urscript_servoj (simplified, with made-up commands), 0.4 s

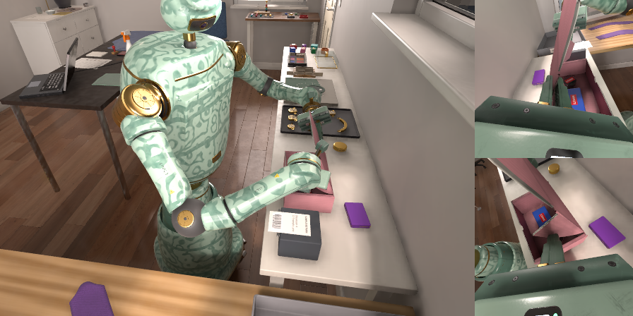R joints 56 24 -42 95 -125 96 -74, 506 -25 134, -5 73 -68, 100 7 0, 0. L joints 16 51 -16 122 -96 47 -83, 470 161 160, 45 -85 -28, -85 -31 -44, 7. Torso joints 286. Base. Camera 644 -722 713, -39 70 -59, 88 48 -1
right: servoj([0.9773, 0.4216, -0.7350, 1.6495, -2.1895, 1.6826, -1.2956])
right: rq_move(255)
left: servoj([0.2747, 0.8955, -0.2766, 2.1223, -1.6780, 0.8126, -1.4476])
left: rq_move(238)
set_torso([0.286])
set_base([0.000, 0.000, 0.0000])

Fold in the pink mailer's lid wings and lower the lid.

right: servoj([0.9093, 0.4523, -0.7371, 1.6832, -2.1862, 1.6412, -1.3078])
left: servoj([0.1158, 0.8871, -0.2657, 2.2160, -1.7679, 0.6239, -1.6470])
left: rq_move(254)
set_base([0.000, 0.000, 0.0001])
